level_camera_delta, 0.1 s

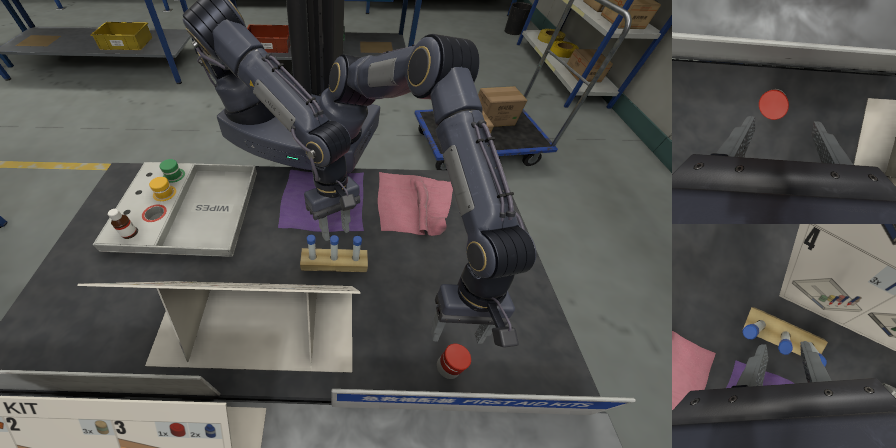R 4 600 471, 8 99 -15, -88 0 -47, 41. L 233 603 227, -1 99 -16, -100 0 5, 72. Base. Camera 747, 1 77 63, 100 -1 0

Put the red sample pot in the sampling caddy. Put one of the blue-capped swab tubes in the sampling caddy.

R499500500 L517522480498499499500 B500500500
